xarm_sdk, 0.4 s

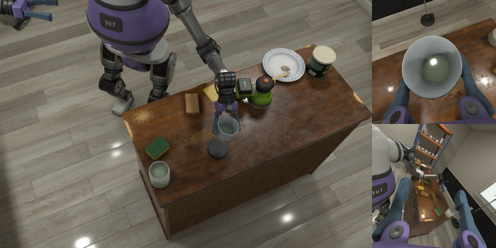R 425 -54 522, -40 91 -11, 87 41 26, 100. L 456 669 148, 59 29 -75, 57 -81 13, 91. Camera 1164 724 1414, -46 -15 -87, -35 93 2
right.set_servo_cartesian([424.8, -54.3, 522.2, 113.8, -73.6, -179.2])
right.set_gripper_position(850)
left.set_servo_cartesian([455.5, 668.9, 148.5, 170.0, -40.4, 41.6])
left.set_gripper_position(772)

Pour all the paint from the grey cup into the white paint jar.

right.set_servo_cartesian([424.9, -54.6, 522.1, 113.7, -73.6, -179.2])
left.set_servo_cartesian([520.4, 602.8, 187.3, 160.7, -38.4, 43.3])
left.set_gripper_position(730)
